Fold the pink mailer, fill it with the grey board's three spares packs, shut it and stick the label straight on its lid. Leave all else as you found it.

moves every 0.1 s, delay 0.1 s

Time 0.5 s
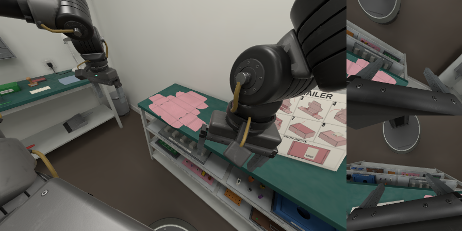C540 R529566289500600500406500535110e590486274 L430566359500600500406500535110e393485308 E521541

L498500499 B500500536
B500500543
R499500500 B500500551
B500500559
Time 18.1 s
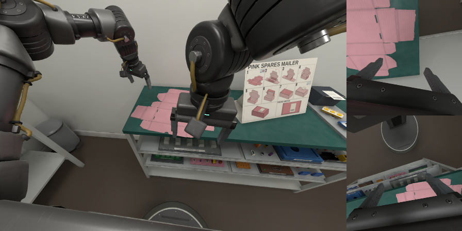C545 R514565297500600501403500523110e577484298 L452582395506597524411494546110e416507326 E506546

R506505512501537501500e505496495
R507505514502537501460e506496495
R507505515502537501460e506502500
R507506517502536502460e507506505
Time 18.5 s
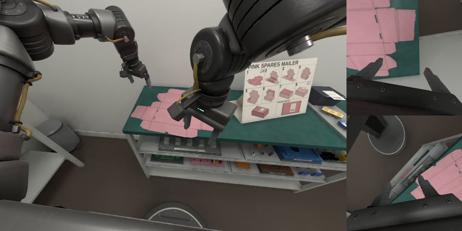C545 R516567303500600503428498569066e578484297 L452582395506597524411494546110e416507326 E506546

R507507518502536502460e507508506
R508507518501537502460e507508506
R508507518501537502470e506508505 L500500499
R508507518502536502500e505502501
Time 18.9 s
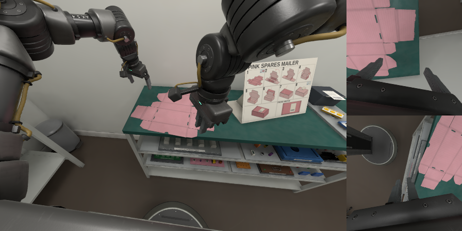C545 R519570310499600504472495596008e581487299 L452583395506597524411494546110e416507326 E506546

R508507519502536502500e504499498
R509507519502537503500e505501499
R509507519501537503500
R509507519501537503500
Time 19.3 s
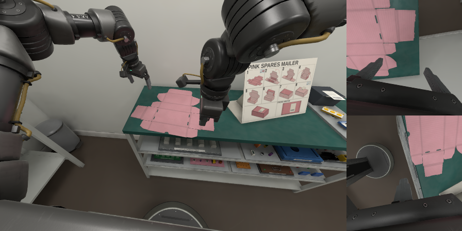C545 R523573318498600507524493597000e583488300 L452582395506597524411494546110e416507326 E506546

R508507519501536503500
R508507520502536503500
R508507519502536503500e504506504
R509506519502536504500e502499498
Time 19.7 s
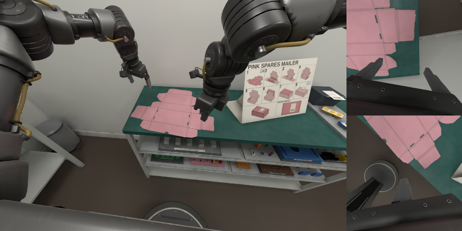C545 R527576327499600510574495567000e586493303 L452582395506597524411494546110e416507326 E506546

R509506519501537504500e502499499
R509506520501537504500e503504503
R509507520502536504500e504509506
R509507520502536504500e504511506
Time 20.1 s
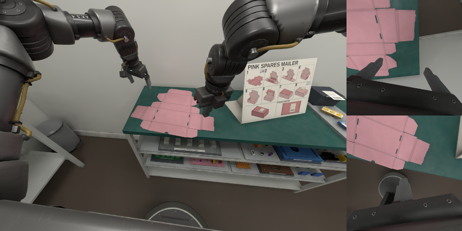C545 R530579334498599512596498528000e586493303 L452583395506597524411494546110e416507326 E506546

R509507519501537504500e503511506
R509506519501536504500e503510506
R509507519502536505500e501505504
R509506520502536505500e499501501
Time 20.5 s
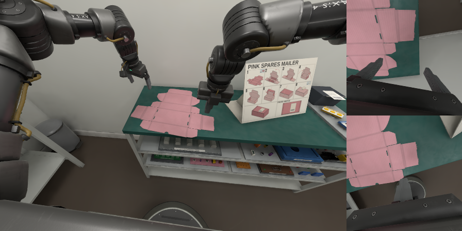C545 R533581342499599514597504476000e588497306 L452582395506597524411494546110e416507326 E506546

R509506519502536505500e499503502
R508506519502536505500
R508506519502536505500
R509506519502537506500
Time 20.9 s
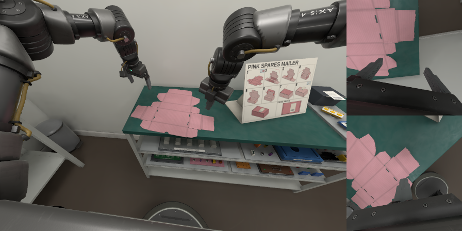C545 R537584350500599517572512431000e588499307 L452582395506597524411494546110e416507326 E506546

R509506519502536506500e501509506
R509507519502536506500e496503503
R509506519502536506500e495502503
R508506518502536506500
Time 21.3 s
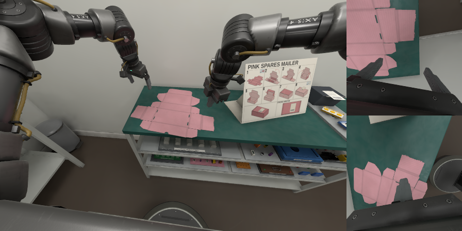C545 R541587358501598519527518405000e588503309 L452582395506597524411494546110e415507326 E506546

R508506518502536506500
R509508518502536506500
R509507518502536506500
R508508517503536506500e496507505
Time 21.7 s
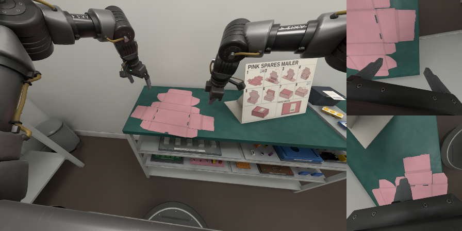C545 R545590366503598520469520407000e587509312 L452582395506597524411494546110e416507326 E506546

R507508516503536506500e494503503
R507509515503536507500e496507504
R506510513503536507500e499513506
R506513511503536507500e501516507
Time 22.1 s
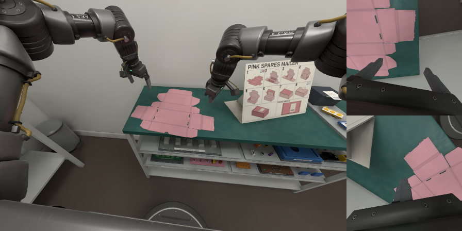C545 R547594373504597522426518436000e586512314 L452582395506597524411494546110e416507326 E506546

R504513508503534507500e502515506
R502509504503521505500
R500503501501508502500
hold
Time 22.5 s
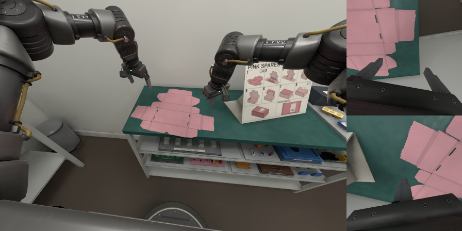C545 R548598375505597524408514463000e586516316 L452583395506597524411494546110e416507326 E506546

R500499500500500500500
R500503500 L500504500500500500460
R500520501 L500522501500500500460
R500536502 L500543502500500500460
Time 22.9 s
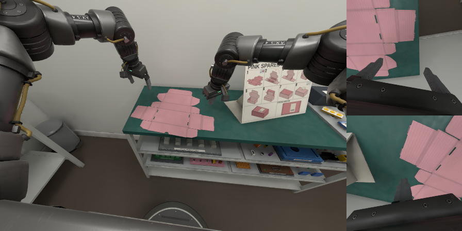C545 R548600375505597524408514463000e586518317 L452586396506597524411494546094e415509328 E506546

R500537503 L500555503500500500460e497529512
R500527502 L500555503500500500460e499529511
R500519500 L500545501500500500460
R500514498 L500534500500500500460
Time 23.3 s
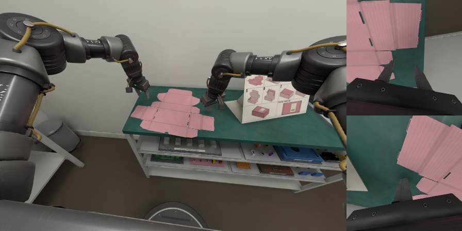C545 R548612375505597523408514463000e586525318 L453605396505597523411494546044e415518330 E506546

R500509499 L500526500500500500463
L500520499e495518504
R500500500 L500511499
hold
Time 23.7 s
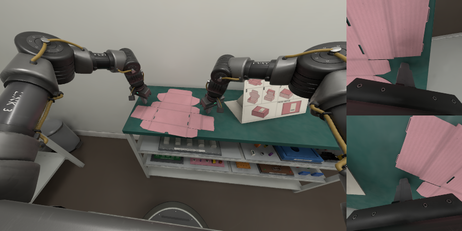C545 R548615375505597524408514463000e587528319 L452616396505597523411494546000e413528333 E506546

hold
hold
L500500500
hold
L499500500
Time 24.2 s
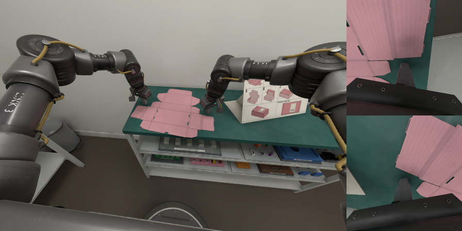C545 R548615375505597524408514463000e587528319 L453616396505597523411494546000e414528334 E506546

L499500500
hold
hold
L500502500
L500504500
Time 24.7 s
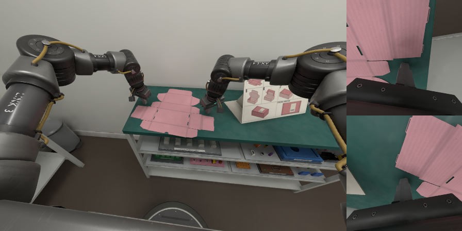C545 R548615375505597524408514463000e587528319 L452616396505597523411494546000e413528334 E506546

L500504500
hold
hold
L500503500
L500506500
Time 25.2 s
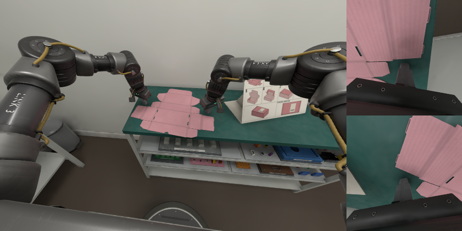C545 R548615376505597524408514463000e587528320 L452617397505597523411494546000e413528334 E506546

hold
hold
hold
R499501498500499500500 L498505491500498500500
R497501495500497500500 L495504482500497500500
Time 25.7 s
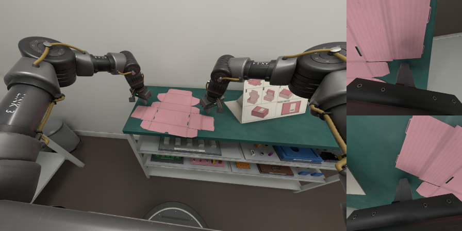C545 R548615376505597524408514463000e586528320 L452617397505597524411494546000e413529334 E506546

R496500494500495500500 L493503474499496500500
R496499493500495500500 L492502472499495501500
R497499493500495500500 L493501473499495501500
R497500493500496500500 L493500475498496500500
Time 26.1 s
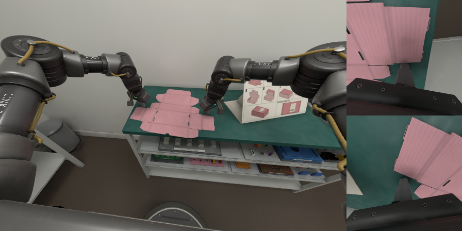C545 R547615373504597524411514458000e588527319 L450617388504597525408493539000e405527331 E506546

R497501493500496500500 L494499476499496500500
R496501493500496500500 L494498478499496500500e489493494
R498500496500497500500 L496498486500497500500
hold
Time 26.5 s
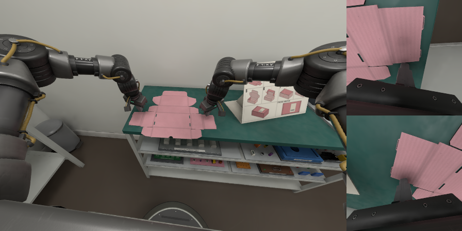C545 R546616370502597524413514453000e589527319 L448616379503597524406494535000e400526329 E506546

R500500500
R500500500e499496499 L501501501
R500500499
hold
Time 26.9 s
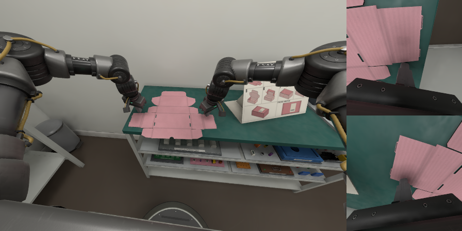C545 R546615370502597524413514452000e589526318 L448616378502597524406494534000e400525329 E506546

L500499499
hold
hold
hold
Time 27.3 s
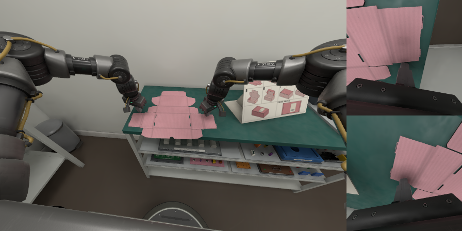C545 R546615370502597524413514452000e589526318 L448616378502597524406494534000e400525329 E506546

R501500500
hold
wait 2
R497485501502491499540 L507485502496500500540
R493473500504482498540 L517472503493500501540
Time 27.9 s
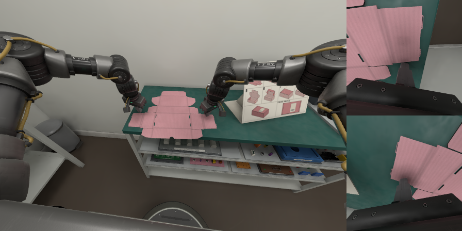C545 R546615370502597524413514452000e589526318 L448616378502597524406494534000e400525329 E506546

R482476488505477498540 L535476498492501501540
R472492472504477498540 L549492490493501501540
R466502465504477497533 L555503487493501501540e550500511
R464503465504478497500 L554504487493501501540e552501509
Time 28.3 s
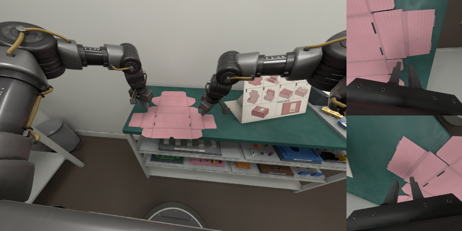C545 R539608365497595530431520430036e590520316 L460608377502599514406496535026e413521332 E506546

R464502464504478498500 L554504487492501501540e554505507
R464502463504477498500 L554504486493500501540e553507504
R465503464504478498500e480494503 L545507489494500500540e544508502
R464503464504478498500e476494503 L533511492496501500500
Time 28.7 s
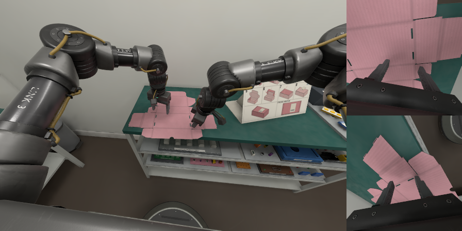C545 R525609350490594534457527414055e586518317 L482610372500600504407499536084e435523335 E506546

R464503464504478498500 L516515496
R466503466503479498500 L505516499
R479501478502487499500 L500510500
R492501492501495499500
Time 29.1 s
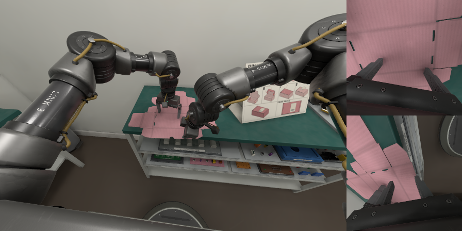C545 R510610335482592535486533407055e575516318 L491615369500600500407500537109e444527335 E506546

R499500499500499500500
hold
L500501500
L500503500
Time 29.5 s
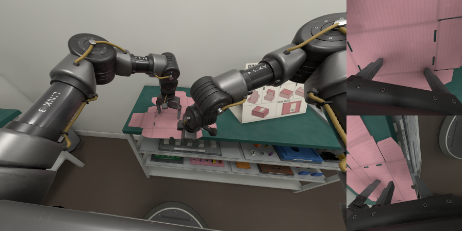C545 R508610333481592535491534406055e573516319 L491616369500600500407500537109e443527335 E506546

L500505500
hold
hold
R501510504504501498500 L500506500
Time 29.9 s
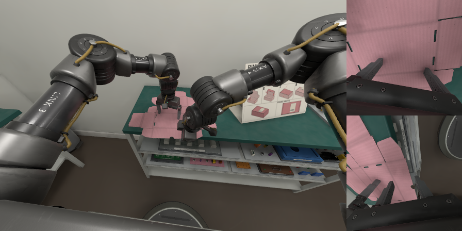C545 R508610333481592535491534406055e573517319 L491616370500600501407500537109e443528336 E506546

R500518506509502497500
R499519510512502497500 L500507500
R500510514512502498495
R501496513
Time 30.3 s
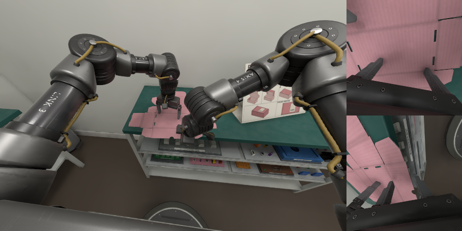C545 R508616336485587546490545411055e565521321 L491616370500600501407500537109e444528336 E506546

R501484511503501501500
R501476514502501503500e515483494
R501476517501500505494e521484493
R501477522501501507500e529492495
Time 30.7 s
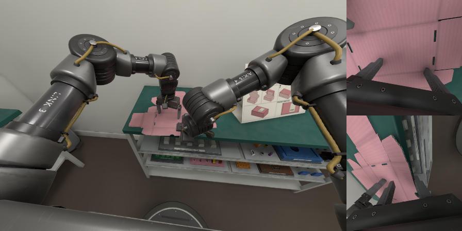C545 R508611339485585550489549413051e567517320 L491616370501600501407500537109e443528336 E506546

R503480524501501509500e535500496
R506486524500500511500e543509496
R509489525499499512500e550514494
R511494526497499512500
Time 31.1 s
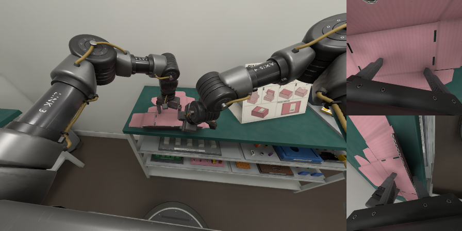C545 R509604347475583550483547413046e580517318 L492617370501600501407500536109e444528336 E506546

R512499527496499510500
R512505527496499508500
R510509525496498507500
R507508517497498505500
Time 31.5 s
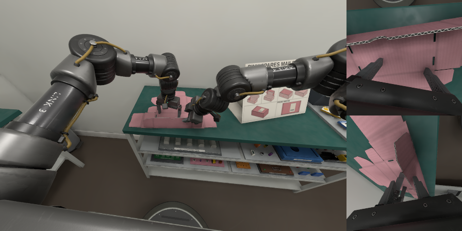C545 R513603356462581545479539411045e596525316 L492617370500600501407500536109e443528336 E506546

hold
hold
hold
hold
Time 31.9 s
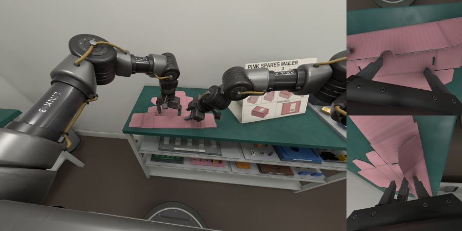C545 R514605360458581542479536409045e600529316 L491617370500600501407500536109e443528336 E506546

R495504490494497499500 L496489502501498494460
R491508479488493498500 L493473506502496487460
R487510472485491498500e489497504 L487466515504494483460
R486510472485491498500 L484473521504494483460
